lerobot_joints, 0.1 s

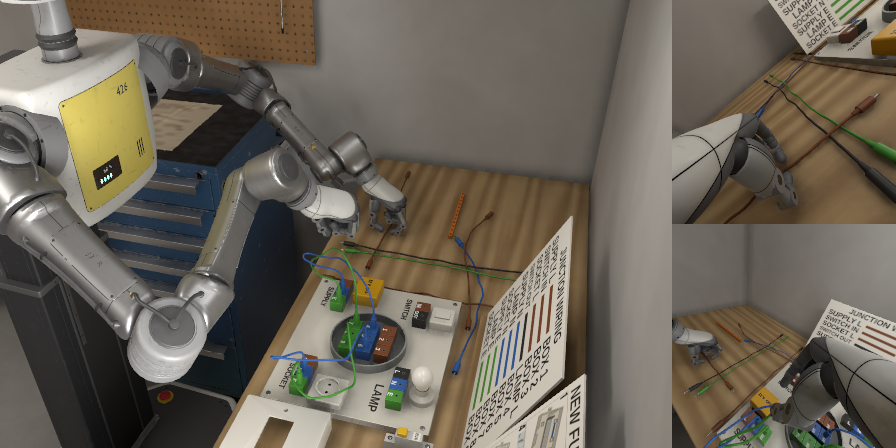R joints 54 23 -65 122 30 -79 82, 509 133 210, -14 33 -93, 92 38 0, 14, tips 15 30 134, 16 72 135, 7 47 80, -11 44 71. L joints -1 64 -32 108 27 -40 43, 517 461 -9, 0 0 -100, -100 7 0, 6, tips 17 -34 122, 19 -66 123, 7 -47 81, -11 -43 71. Torso joints 801. Base. Camera 912 -895 966, -30 77 -56, 94 35 -3
{"right_j1.pos": 53.9, "right_j2.pos": 23.5, "right_j3.pos": -65.2, "right_j4.pos": 122.1, "right_j5.pos": 30.2, "right_j6.pos": -78.7, "right_j7.pos": 82.0, "right_grip.pos": 13, "right_thumb_x.pos": 15.1, "right_thumb_y.pos": 29.5, "right_thumb_z.pos": 134.1, "right_index_x.pos": 16.2, "right_index_y.pos": 72.1, "right_index_z.pos": 135.2, "right_middle_x.pos": 6.8, "right_middle_y.pos": 47.2, "right_middle_z.pos": 79.9, "right_ring_x.pos": -10.9, "right_ring_y.pos": 43.5, "right_ring_z.pos": 71.2, "left_j1.pos": -0.6, "left_j2.pos": 64.3, "left_j3.pos": -32.0, "left_j4.pos": 107.9, "left_j5.pos": 27.5, "left_j6.pos": -39.6, "left_j7.pos": 43.0, "left_grip.pos": 6, "left_thumb_x.pos": 17.0, "left_thumb_y.pos": -34.1, "left_thumb_z.pos": 122.0, "left_index_x.pos": 18.7, "left_index_y.pos": -66.2, "left_index_z.pos": 123.3, "left_middle_x.pos": 6.8, "left_middle_y.pos": -46.6, "left_middle_z.pos": 80.5, "left_ring_x.pos": -11.0, "left_ring_y.pos": -43.4, "left_ring_z.pos": 71.2, "t1.pos": 801.2, "forward.pos": 0.0, "left.pos": 0.0, "turn_left.pos": 0.0}

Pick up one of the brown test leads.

{"right_j1.pos": 53.9, "right_j2.pos": 23.4, "right_j3.pos": -65.2, "right_j4.pos": 122.0, "right_j5.pos": 30.2, "right_j6.pos": -78.7, "right_j7.pos": 82.0, "right_grip.pos": 13, "right_thumb_x.pos": 14.8, "right_thumb_y.pos": 29.3, "right_thumb_z.pos": 134.0, "right_index_x.pos": 16.3, "right_index_y.pos": 71.6, "right_index_z.pos": 135.4, "right_middle_x.pos": 6.7, "right_middle_y.pos": 47.4, "right_middle_z.pos": 79.9, "right_ring_x.pos": -10.9, "right_ring_y.pos": 43.3, "right_ring_z.pos": 71.2, "left_j1.pos": -0.6, "left_j2.pos": 64.2, "left_j3.pos": -32.1, "left_j4.pos": 107.8, "left_j5.pos": 27.5, "left_j6.pos": -39.6, "left_j7.pos": 43.0, "left_grip.pos": 3, "left_thumb_x.pos": 18.0, "left_thumb_y.pos": -37.1, "left_thumb_z.pos": 122.0, "left_index_x.pos": 18.7, "left_index_y.pos": -63.2, "left_index_z.pos": 123.2, "left_middle_x.pos": 6.8, "left_middle_y.pos": -46.6, "left_middle_z.pos": 80.6, "left_ring_x.pos": -10.8, "left_ring_y.pos": -43.5, "left_ring_z.pos": 71.5, "t1.pos": 801.0, "forward.pos": 0.0, "left.pos": 0.0, "turn_left.pos": 0.0}
